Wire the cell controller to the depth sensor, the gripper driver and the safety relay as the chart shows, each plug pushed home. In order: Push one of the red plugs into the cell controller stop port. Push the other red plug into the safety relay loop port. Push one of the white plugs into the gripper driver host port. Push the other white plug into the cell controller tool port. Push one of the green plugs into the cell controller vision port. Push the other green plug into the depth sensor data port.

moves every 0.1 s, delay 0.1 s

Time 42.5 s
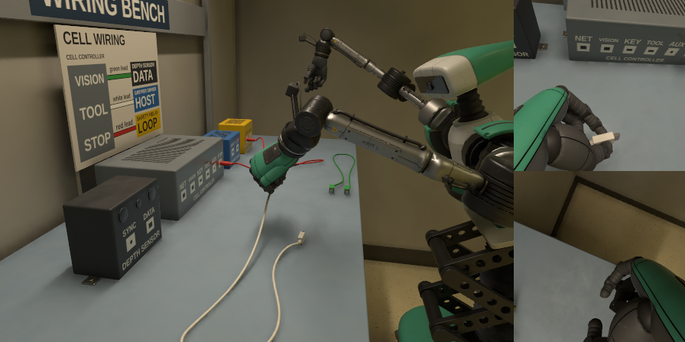C518 R551539648454567442516571569017t517525607i517569608m507544574r490540566l479539559e631533619 L512571447522576562596472500000t516463624i516442625m507456565r490459558l478459552e602557394

L494495561504478479500t502486495i503514495r499499499l500499499e470484527
L494496561506477479500e473485529
L495498561508477479500i502514495r499499499e473487531
L496500561510477479500r500499499e475490531
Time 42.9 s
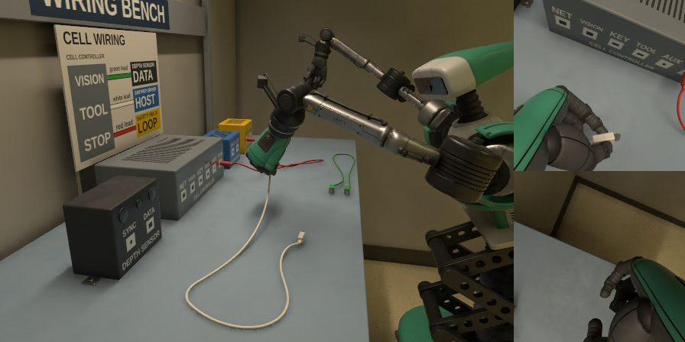C518 R551539648454567442516571569017t517525607i517569608m507544574r490540566l479539559e630533619 L509568477521563574575441529000t516462624i517443625m507455563r490458556l478458551e590551405

L495502561511476480500e479492530
L495503561513476482500e481495529
L496503561515476483500e484497527
L496505561516477484500
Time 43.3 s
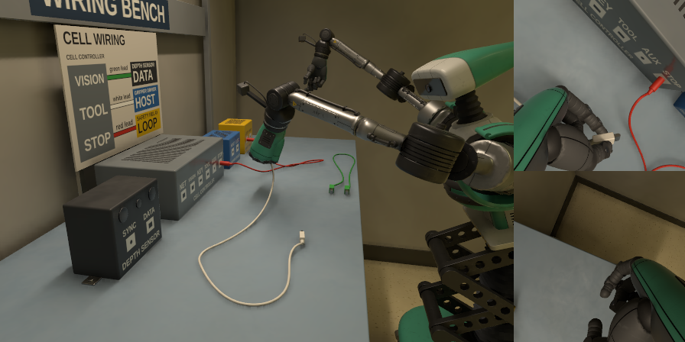C518 R550539648454567442516571569017t517525607i517569608m507544574r490540566l479539559e630534618 L507569503509545589544418537000t516462624i517443625m507455563r490457556l478458551e581547418

L496506561517477485500
L494511561519476487500
L490513559521475488500e489508523
L485517554523475490500e490509523
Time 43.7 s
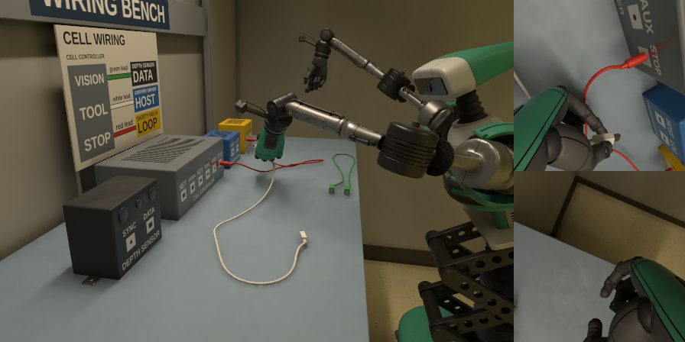C518 R551539648454567442516571569017t517525607i517569608m507544574r490540566l479539559e630534618 L504571527488526596517405527000t515462624i517443625m507455563r490457556l478458551e575549430

L481520546522477492500
L479520532515484496500
L480518517508492498500
L487511506503497500500
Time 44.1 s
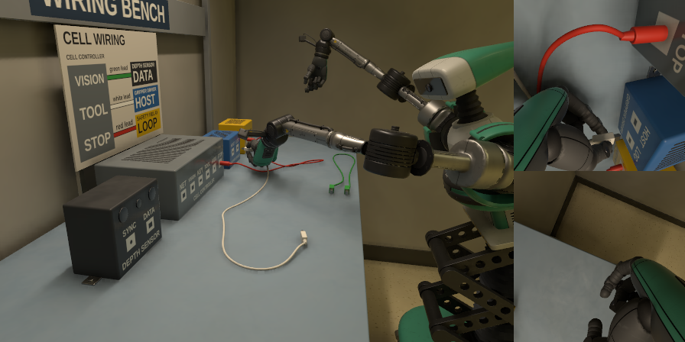C518 R551539648454567442516571569017t517525607i517569608m507544574r490540566l479539559e630534618 L494579547459501591500400502000t516462624i517443625m507455563r490457556l478458551e571553441

hold
Lt503489496i501512495
L500499499500499500500t502494498i500507497m500500499
Lt502495498i500505498m500499500
